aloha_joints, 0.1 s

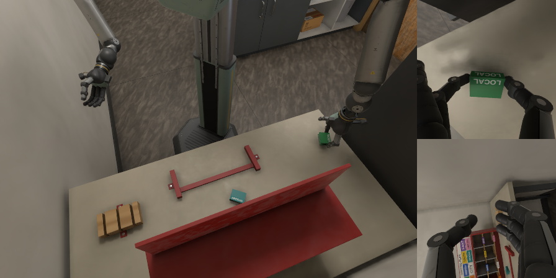R joints 35 64 -109 109 61 -9 -128, 500 -251 176, 93 33 -18, -16 -7 -98, 30, tips 0 -24 144, 23 23 146, 0 23 147, -23 23 147. L joints 39 101 -121 88 -8 11 -72, 62 683 39, 0 -1 -100, 91 42 0, 51, tips 0 36 145, 23 -96 134, 0 -33 146, -23 -96 134. Torso joints 931. Base. Camera 764 523 858, -44 -30 -85, -52 85 -2
[0.686, 1.761, -2.120, 1.532, -0.147, 0.190, -1.264, 0.41, 0.000, 0.036, 0.145, 0.023, -0.096, 0.134, 0.000, -0.033, 0.146, -0.023, -0.096, 0.134, 0.616, 1.114, -1.899, 1.895, 1.065, -0.161, -2.235, 0.23, 0.000, -0.024, 0.144, 0.023, 0.023, 0.146, 0.000, 0.023, 0.147, -0.023, 0.023, 0.147, 0.931, 0.000, 0.000, 0.000]

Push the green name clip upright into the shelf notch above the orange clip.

[0.723, 1.841, -1.991, 1.642, -0.319, 0.140, -1.113, 0.29, 0.000, 0.027, 0.144, 0.023, -0.089, 0.139, 0.000, -0.020, 0.144, -0.023, -0.089, 0.139, 0.617, 1.114, -1.899, 1.894, 1.064, -0.161, -2.234, 0.24, 0.000, -0.025, 0.145, 0.023, 0.023, 0.146, 0.000, 0.024, 0.147, -0.023, 0.022, 0.146, 0.931, 0.000, 0.000, 0.000]
